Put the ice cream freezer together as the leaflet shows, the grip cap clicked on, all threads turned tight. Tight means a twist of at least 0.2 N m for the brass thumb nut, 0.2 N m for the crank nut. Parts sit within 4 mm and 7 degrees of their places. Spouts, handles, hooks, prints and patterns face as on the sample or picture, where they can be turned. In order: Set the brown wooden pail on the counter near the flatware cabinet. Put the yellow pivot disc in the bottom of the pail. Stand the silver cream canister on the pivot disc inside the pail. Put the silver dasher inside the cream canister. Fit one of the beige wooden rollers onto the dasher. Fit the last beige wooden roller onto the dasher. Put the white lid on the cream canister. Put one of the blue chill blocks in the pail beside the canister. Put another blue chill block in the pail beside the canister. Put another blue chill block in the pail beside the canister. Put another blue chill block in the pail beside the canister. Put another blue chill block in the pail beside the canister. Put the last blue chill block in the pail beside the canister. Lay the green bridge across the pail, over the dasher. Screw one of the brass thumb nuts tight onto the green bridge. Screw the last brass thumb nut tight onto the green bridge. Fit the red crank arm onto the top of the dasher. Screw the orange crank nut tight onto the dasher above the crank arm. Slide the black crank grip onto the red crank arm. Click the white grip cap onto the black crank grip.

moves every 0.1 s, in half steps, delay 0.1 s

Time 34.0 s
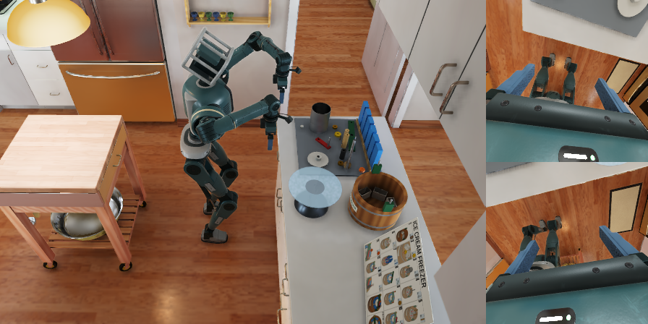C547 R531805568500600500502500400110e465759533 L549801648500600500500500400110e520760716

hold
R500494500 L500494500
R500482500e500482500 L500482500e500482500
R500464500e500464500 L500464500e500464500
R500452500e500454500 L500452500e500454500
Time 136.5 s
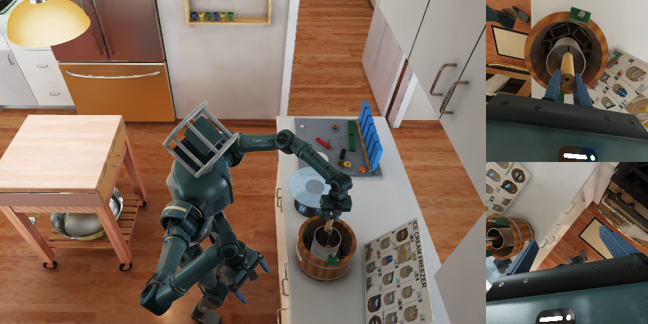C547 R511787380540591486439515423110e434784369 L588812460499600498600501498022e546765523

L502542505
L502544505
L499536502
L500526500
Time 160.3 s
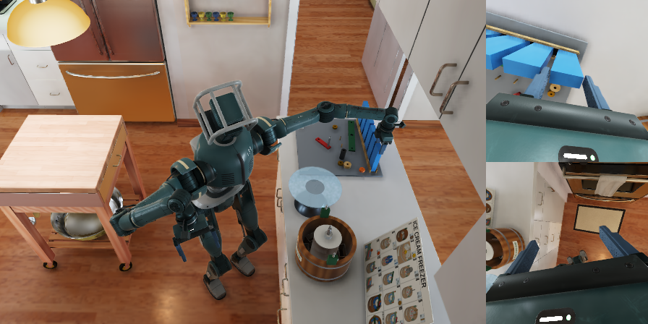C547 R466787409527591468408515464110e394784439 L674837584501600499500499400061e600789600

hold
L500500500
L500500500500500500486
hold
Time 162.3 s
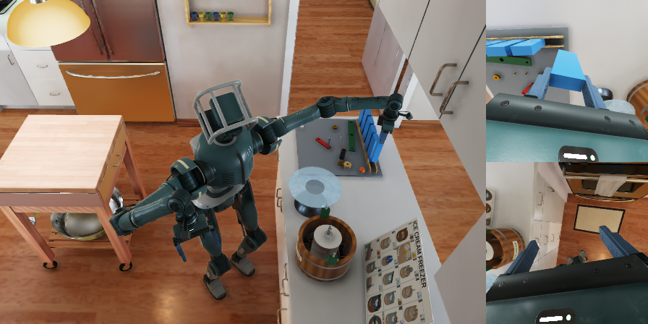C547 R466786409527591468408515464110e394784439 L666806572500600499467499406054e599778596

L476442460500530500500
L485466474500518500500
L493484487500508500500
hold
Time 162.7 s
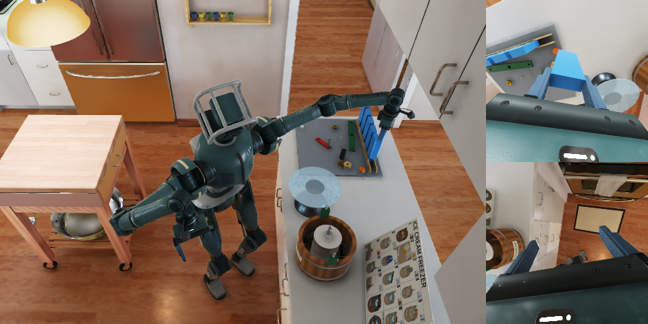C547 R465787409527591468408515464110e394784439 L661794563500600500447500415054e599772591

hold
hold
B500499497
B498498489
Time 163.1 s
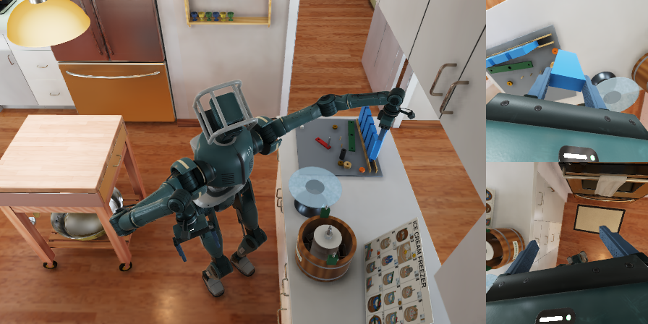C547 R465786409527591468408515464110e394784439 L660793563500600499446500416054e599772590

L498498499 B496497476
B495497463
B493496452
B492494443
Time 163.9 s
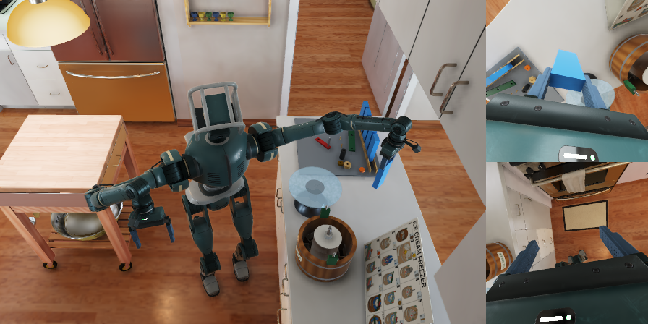C547 R421787420517591461401515492110e363784466 L651793513500600500425500434054e600772560

B488492423
B489493425
B490493431
B491494437
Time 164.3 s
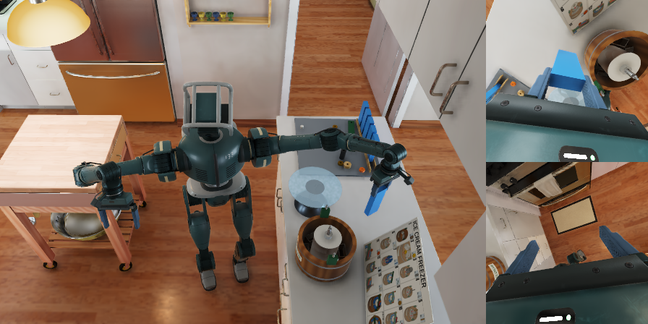C547 R389787438508591459402515514110e342784495 L633793476500600499412500453054e594772534

B492495446
B494496456
B495497468
B497498480
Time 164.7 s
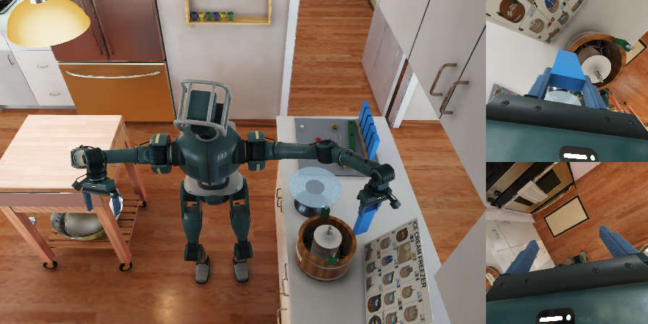C547 R370787454501591458405515529110e332784519 L618793454500600499406500467054e587772515

hold
hold
hold
hold
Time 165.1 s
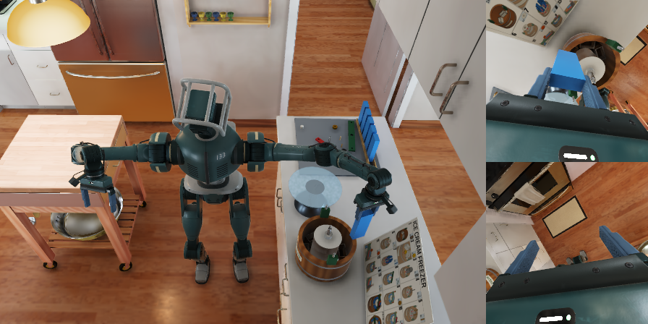C547 R367786456500591458406515531110e330784525 L615793451500600499405500469054e585772512

hold
L492484498500504500500e492482498
L481472492500512500500e484468496
L457468483500528500500e485470499
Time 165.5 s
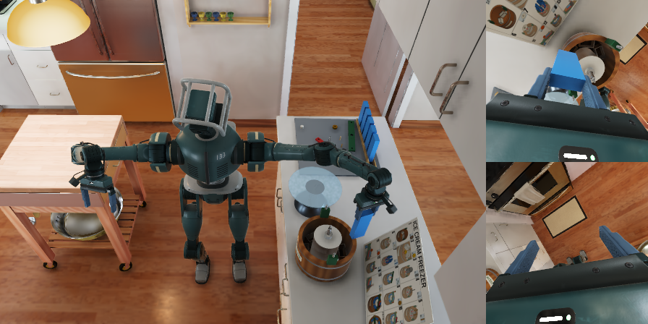C547 R367786456500591458406515531110e330784524 L614791451500600499404499471054e585771512

L435474478500542500500e489480499
L423486474500550500500e492488498
L420496470500552500500e493494496
L420504470500552500500e495498493
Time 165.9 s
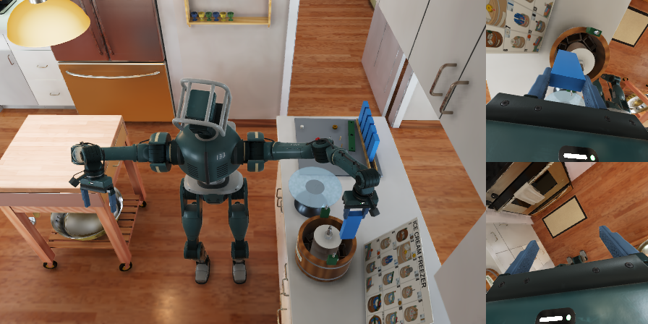C547 R367787456500591458406515531110e330784524 L600788446500600500400500502054e582766511

L420508470500552500500e494500490
L422516471499552502500e495502488
L428520474499548502500e495502488
L446524482500536500500
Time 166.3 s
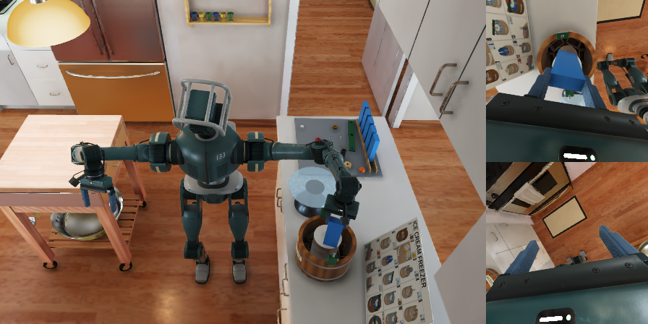C547 R367786456500591458406515531110e330784524 L583790440500600499408500540054e581766509

L467524489500520500500
L487514495500508500500
hold
L500498500500500500500
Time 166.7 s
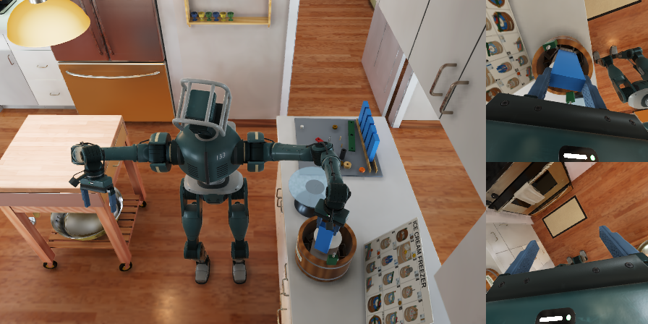C547 R367787456500591458406515531110e330784524 L577795438500600499414500552054e581767508

hold
L499500502
L501514503502502501500
L502532505
L501560503
L499580502
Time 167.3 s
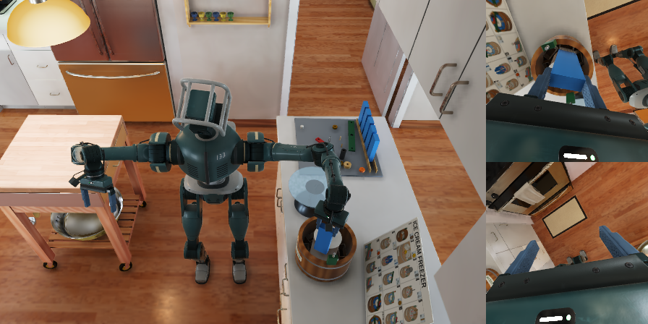C547 R367787456500591458406515531110e330784524 L577798438499600500415499553054e582769509

L499592502e521534516
L499590502e517530514
L500572500e513524509
L500554500e509518505
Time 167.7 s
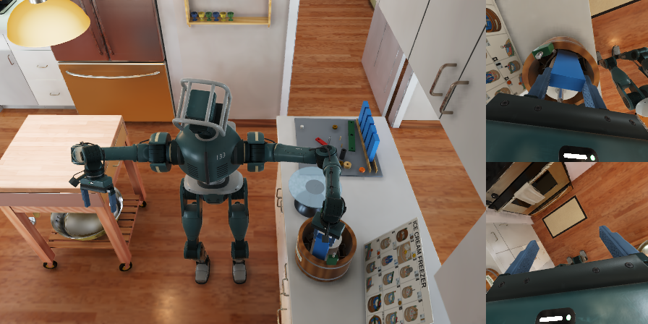C547 R367786456500591458406515531110e330784524 L577817438499600500415499552054e587776512

L499534502e504512505
L499524502e503510504
L500520500e504508502
L500526500e504508502
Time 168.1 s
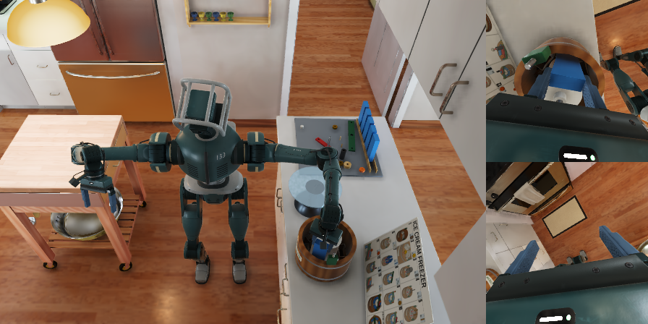C547 R367787456500591458406515531110e330784524 L577826438499600500415499552054e588780512

L500540500e503512504
L500548500e504514502
L500538500e504510502
L499522502
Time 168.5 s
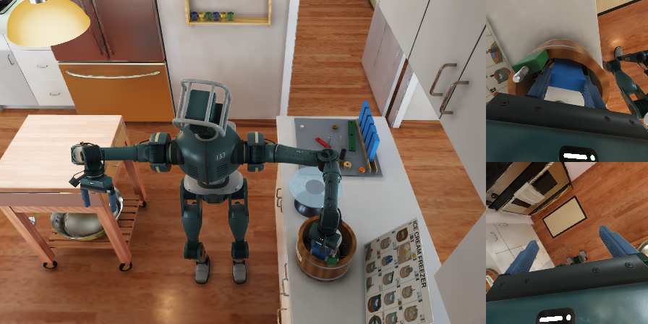C547 R367787456500591458406515531110e330784524 L577835438499600500415499552054e589782513

L499510502
hold
hold
hold
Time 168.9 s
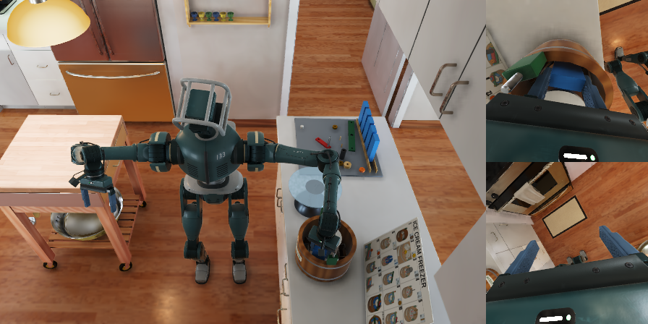C547 R367787456500591458406515531110e330784525 L577838438499600500415499552054e589783513

L500500500499500502510
hold
hold
hold
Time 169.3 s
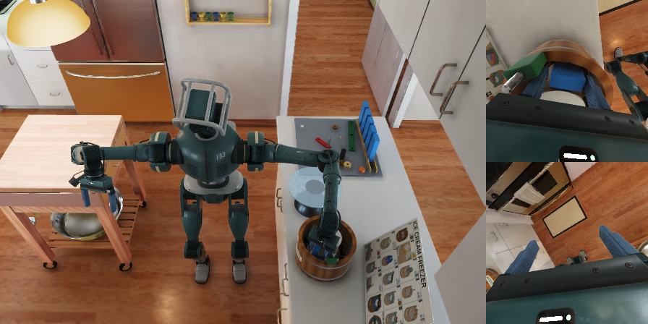C547 R367787456500591458406515531110e330784525 L577838438498600500415499552064e589783513

hold
hold
hold
hold
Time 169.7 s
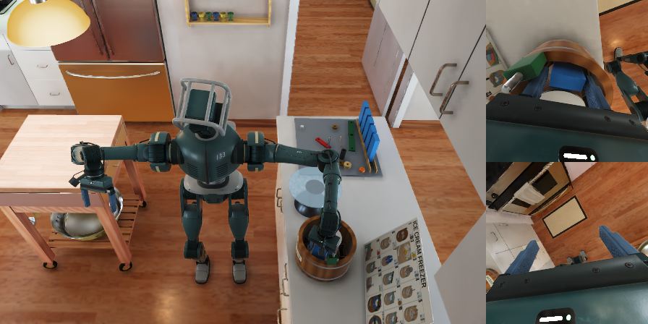C547 R367787456500591458406515531110e330784525 L577838438498600500415499552064e589783513

hold
hold
hold
hold
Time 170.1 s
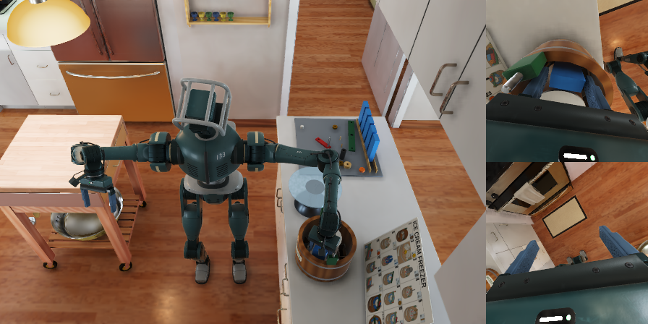C547 R367787456500591458406515531110e330784525 L577838438498600500415499552064e589783513

hold
hold
L500488500
L504470502500498500500
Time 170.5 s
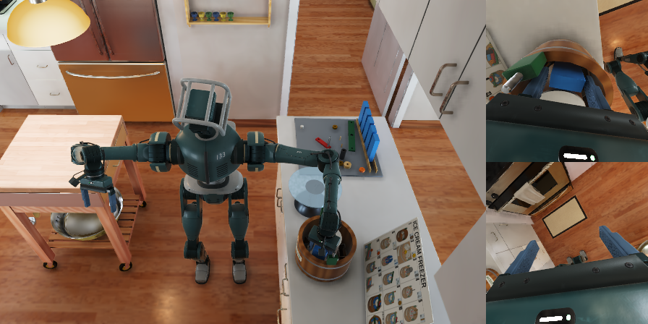C547 R367787456500591458406515531110e330784525 L577838438498600500415499552064e589783513

L516448504501486498500
L534438509501472498500
L560450519500450500500
L584474530500432500500e510502528
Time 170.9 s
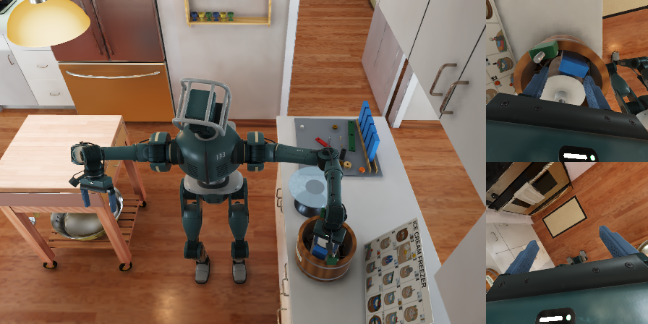C547 R367787456500591458406515531110e330784525 L582827440499600500408499539064e589781514

L596488532501424498500e510504528
L595492531501422498500e509506521
L596496532501420498500
L598498533501420498500
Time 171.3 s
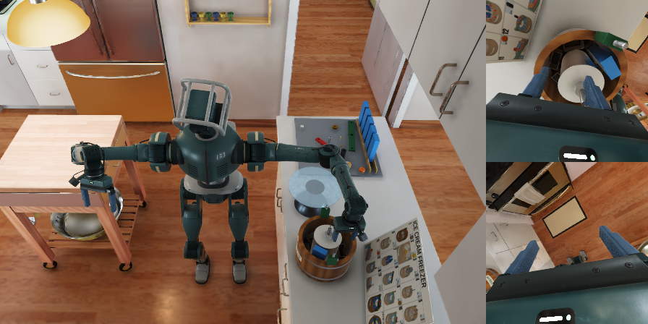C547 R367786456500591458406515531110e330784524 L602824446499600500401499484064e591782519

L598498533501422498500
L595500531501424498500
L583506527501430498500
L573512524499438497500
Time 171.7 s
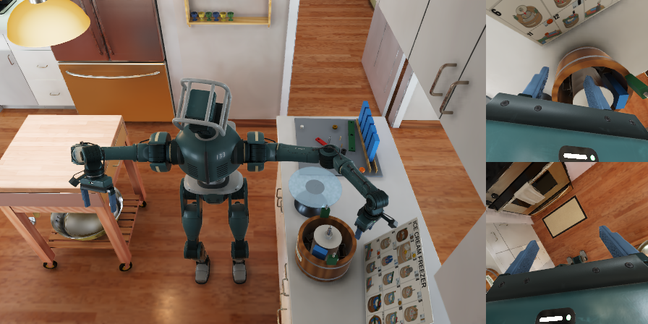C547 R367787456500591458406515531110e330784525 L623824453499600500427499432064e592783520

L550516516499460497500
L529516509501478498500
L511510504501490498500
hold
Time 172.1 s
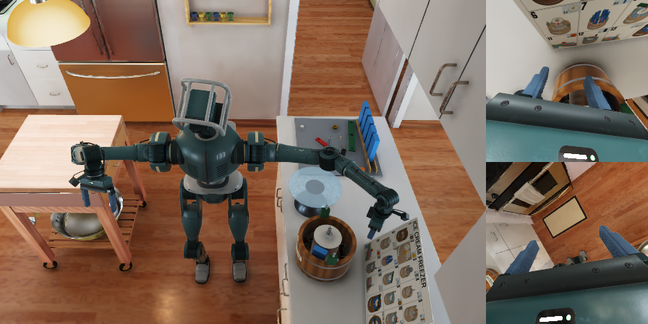C547 R367787456500591458406515531110e330784525 L633827456500600500448500415064e591784518

L500502500
hold
B500500501
B495503508
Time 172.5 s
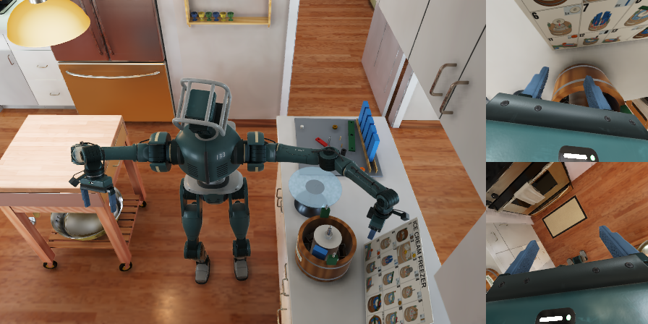C547 R367787456500591458406515531110e330784525 L633827456500600500448500414064e591784518

B487508521
L503500504 B477514536
B469518549
B462521559
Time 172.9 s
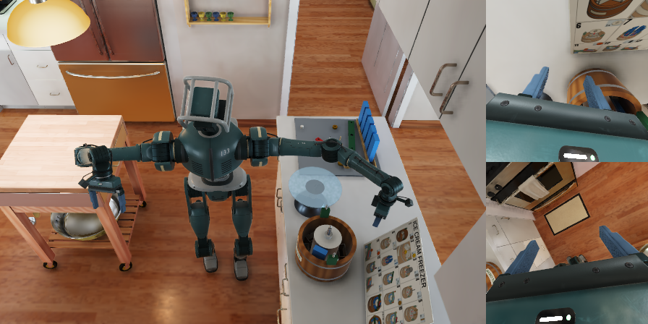C547 R379787456504591458404515523110e335784522 L644827476501600501455501411064e596784530

B457524567
B454525572
B453526574
B454525572
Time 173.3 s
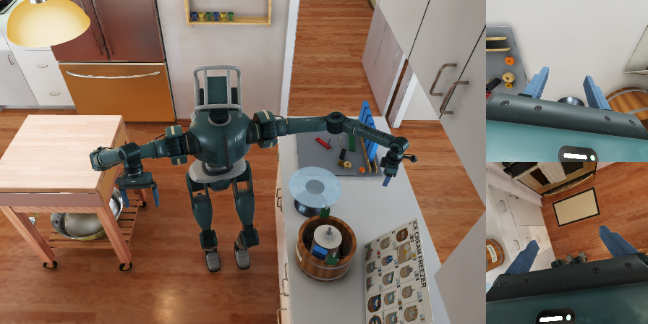C547 R410787460512591460401515504110e353784516 L665827534500600500474500404064e607784575

B458523566
B465519556
B471516545
B480511531
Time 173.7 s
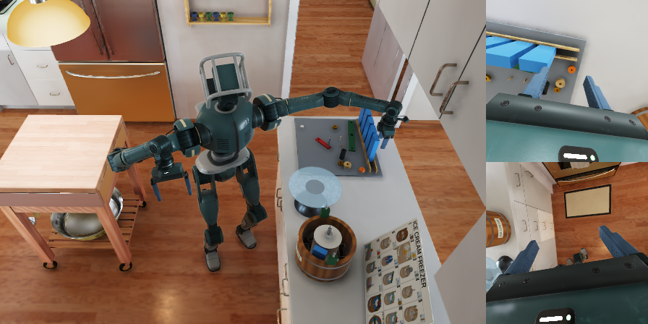C547 R438786470519591463402514485110e372784514 L675827591500600500492500400064e610784622

B490506517
hold
hold
hold
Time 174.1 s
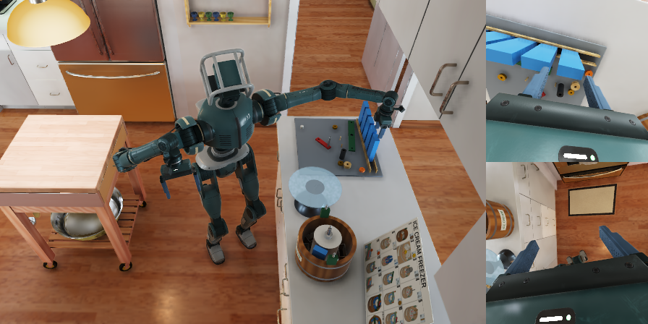C547 R444787473521591463403514481110e378784514 L675827603500600500497500400064e608784637

hold
hold
hold
hold
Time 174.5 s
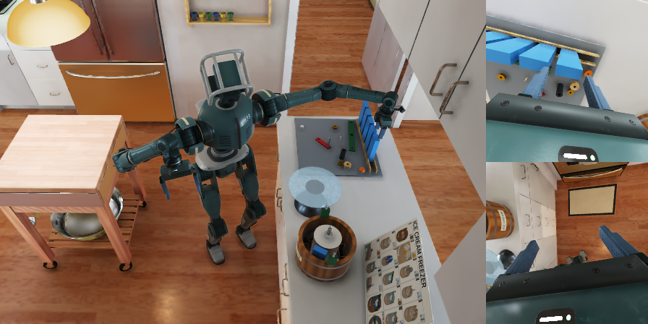C547 R444786473521591463403515481110e378784514 L675827603500600500497500400064e608784636

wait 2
L498496499
L497494496498500499497
L496504495
L497514496497500501500
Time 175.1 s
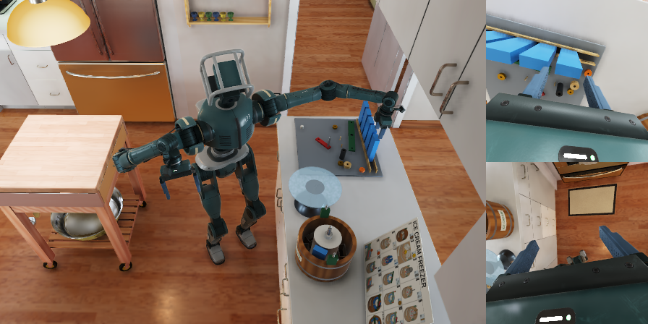C547 R444787473521591464403515481110e378784514 L675827603500600500497500400062e608784637

L499514497
L498506499
hold
hold
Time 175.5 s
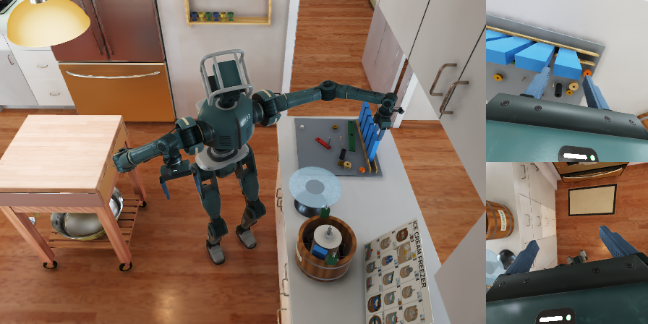C547 R444787473521591464403515481110e378784514 L674829602500600499497499400061e608785638

hold
hold
L501510498
L503522499
L503534499
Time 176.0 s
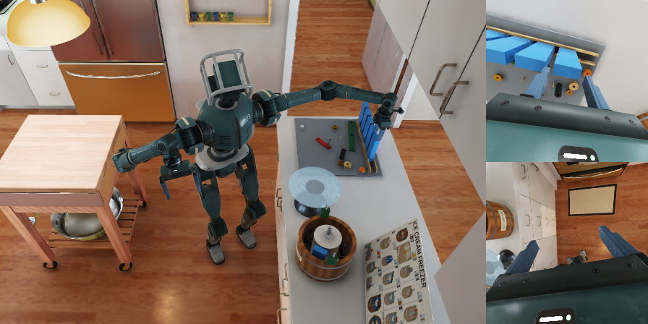C547 R444787473521591464403515481110e378784514 L674829602500600499497499400061e608786638

L500540500
L500534500
L500524500
hold
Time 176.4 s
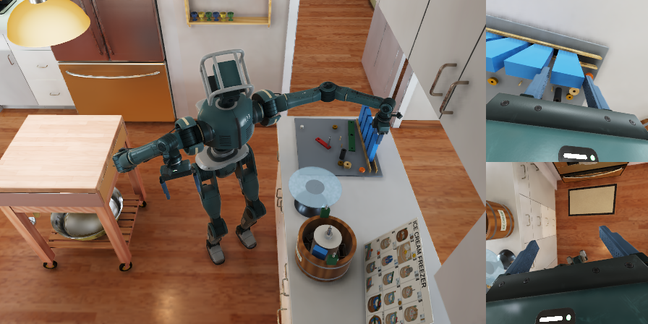C547 R444786473521591463403515481110e378784514 L674837602500600499497499400061e609788639

L500504500
hold
L500500500502500501487
hold
